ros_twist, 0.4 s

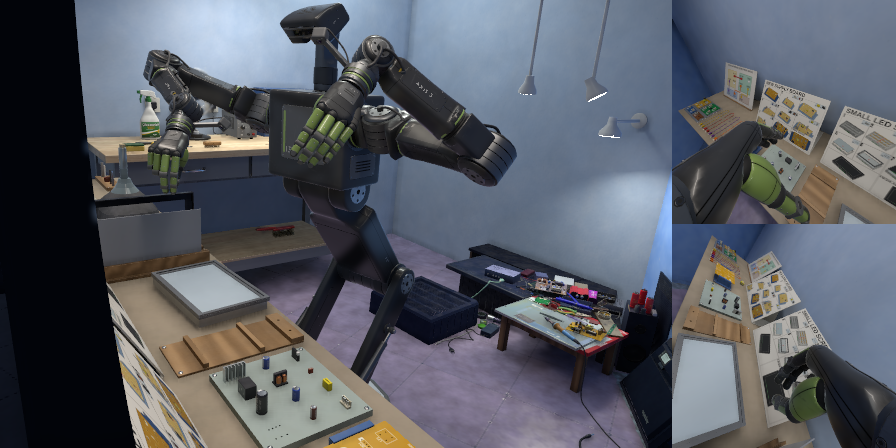R 443 -80 240, 21 9 -97, 72 65 22, 13, tips 15 33 124, 24 61 125, 6 61 125, -10 40 66, -22 39 59. L 438 329 388, 36 -42 -83, -76 -65 1, 96, tips 15 12 123, 21 -106 124, 4 -106 125, -13 -107 122, -28 -104 102. Base. Camera 1064 946 513, -73 -62 -29, -66 75 5

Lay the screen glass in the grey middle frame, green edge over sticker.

right_twist: {linear: {x: 0.003, y: -0.099, z: -0.021}, angular: {x: -0.15, y: 0.18, z: 0.61}}
right_gripper: {position: 0.013}
right_thumb: {thumb_x: 0.000, thumb_y: 0.000, thumb_z: 0.000}
right_index: {index_x: 0.000, index_y: 0.000, index_z: 0.000}
right_middle: {middle_x: 0.000, middle_y: 0.000, middle_z: 0.000}
right_ring: {ring_x: 0.000, ring_y: 0.000, ring_z: 0.000}
right_little: {little_x: 0.000, little_y: 0.000, little_z: 0.000}
left_twist: {linear: {x: 0.001, y: 0.000, z: 0.000}, angular: {x: 0.00, y: 0.00, z: 0.00}}
left_gripper: {position: 0.096}
left_thumb: {thumb_x: 0.000, thumb_y: 0.000, thumb_z: 0.000}
left_index: {index_x: 0.000, index_y: 0.000, index_z: 0.000}
left_middle: {middle_x: 0.000, middle_y: 0.000, middle_z: 0.000}
left_ring: {ring_x: 0.000, ring_y: 0.000, ring_z: 0.000}
left_little: {little_x: 0.000, little_y: 0.000, little_z: 0.000}
cmd_vel: {linear: {x: 0.000, y: 0.000}, angular: {z: 0.000}}
